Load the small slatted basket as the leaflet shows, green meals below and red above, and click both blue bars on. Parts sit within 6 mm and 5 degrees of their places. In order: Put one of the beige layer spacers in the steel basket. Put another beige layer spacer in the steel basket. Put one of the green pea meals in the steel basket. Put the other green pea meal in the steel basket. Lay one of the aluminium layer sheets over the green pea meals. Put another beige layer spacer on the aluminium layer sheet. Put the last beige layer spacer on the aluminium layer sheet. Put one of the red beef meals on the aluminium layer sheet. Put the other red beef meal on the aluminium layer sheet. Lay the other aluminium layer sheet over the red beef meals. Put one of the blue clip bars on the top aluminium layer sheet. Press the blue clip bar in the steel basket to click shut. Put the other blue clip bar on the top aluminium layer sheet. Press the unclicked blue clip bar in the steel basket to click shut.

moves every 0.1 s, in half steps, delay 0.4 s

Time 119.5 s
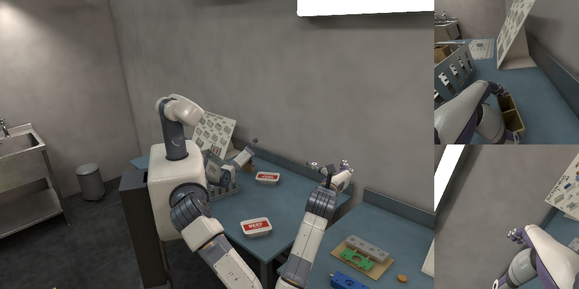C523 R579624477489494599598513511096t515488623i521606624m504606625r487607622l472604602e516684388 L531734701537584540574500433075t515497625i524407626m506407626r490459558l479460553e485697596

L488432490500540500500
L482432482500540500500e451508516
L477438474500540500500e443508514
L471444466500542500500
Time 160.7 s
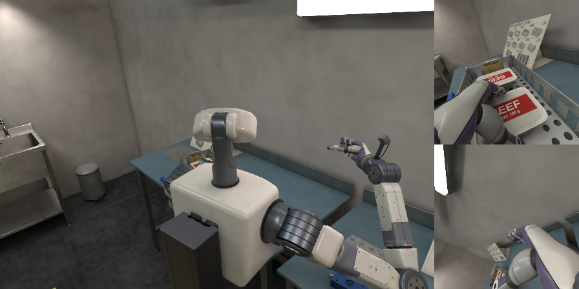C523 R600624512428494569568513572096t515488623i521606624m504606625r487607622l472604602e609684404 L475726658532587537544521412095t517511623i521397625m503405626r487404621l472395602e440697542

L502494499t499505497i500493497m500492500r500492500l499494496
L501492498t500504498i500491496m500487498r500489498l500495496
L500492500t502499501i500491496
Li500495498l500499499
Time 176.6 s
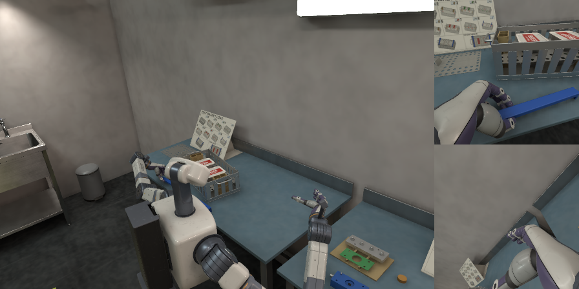C523 R575685523457494590589513543096t515488623i521606624m504606625r487607622l472604602e546745419 L397744684537584460427500432017t516469624i524437626m507437625r490460563l479461558e384722614

L500498500r500499497l500500498
L500482500
L500464500l500499498
L500452500r500499498
L501454498
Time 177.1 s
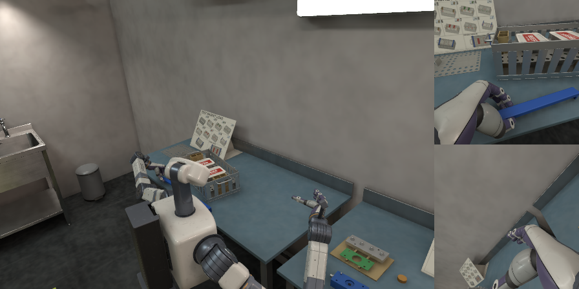C523 R575685523457494590589513543096t515488623i521606624m504606625r487607622l472604602e546745419 L397744684537584460427500432017t515469624i524437625m506437625r490460559l479460553e384722614

L500470500
L500486500i498510497r499498499l500499499
hold
hold
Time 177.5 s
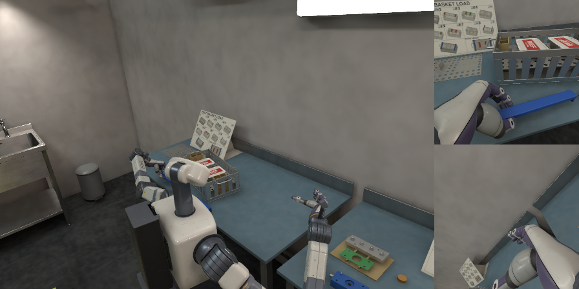C523 R575685523457494590589513543096t515488623i521606624m504606625r487607622l472604602e546745419 L397736684537584460427500432017t515469624i524437625m506437625r490459556l478459551e384719615

hold
hold
hold
hold
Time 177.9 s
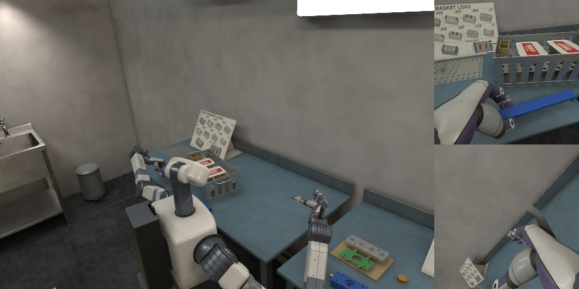C523 R575685523457494590589513543096t515488623i521606624m504606625r487607622l472604602e546745419 L397734684537584460427500432017t515469624i523437625m506437625r490457556l478458551e384718616

hold
L501464498
L501428498
L502404501
L499406502e502434515
L501416504e497430510
L501434509498498499500e500440506
Re500500500 L501446511500494500500e506454508
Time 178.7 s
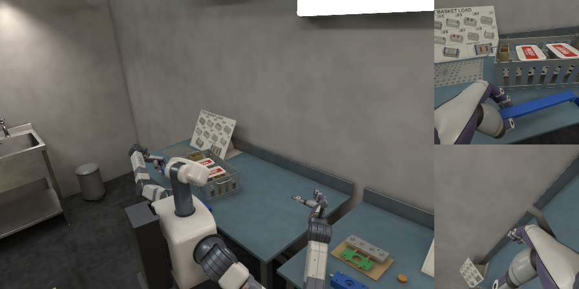C523 R575685523457494590589513543096t515488623i521606624m504606625r487607622l472604602e546745419 L396726684537584460427500432017t515469624i523437625m506437625r490457556l478458550e384712618

L501454511500494500500e510460509
Re496494499 L500450513500492500500e512460508
L499450518498480499500e516474509
L502444528501468498500e519486512
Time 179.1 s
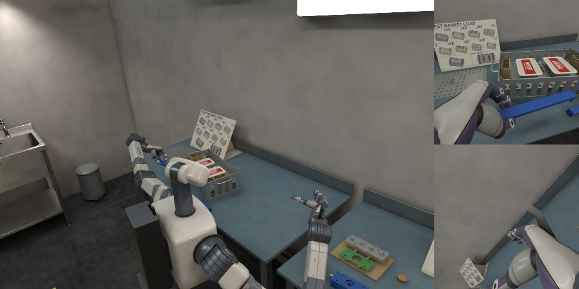C523 R575685523457494590589513543096t515488623i521606624m504606625r487607622l472604602e546746419 L396710685538584461428500431017t515469624i523437625m506438625r490457556l478458550e384701620

L501442538501460496500e525484514
L500452546501460498500
L500460554502460499500
L500472561502460501500
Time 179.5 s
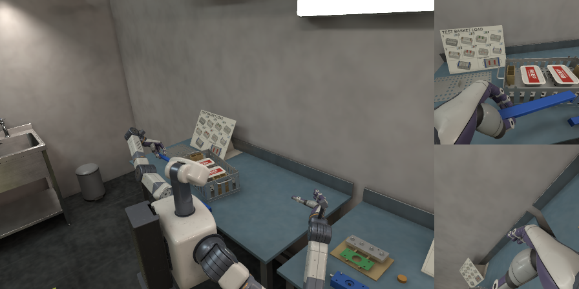C523 R575685523457494590589513543096t515488623i521606624m504606625r487607622l472604602e546745419 L397702688540584463433500426017t515469624i523437625m506438625r490457556l478458550e387695621

L499482565502458501500
L500490569502458499500
L500498569502458499500e502496499
L500506569502458499500
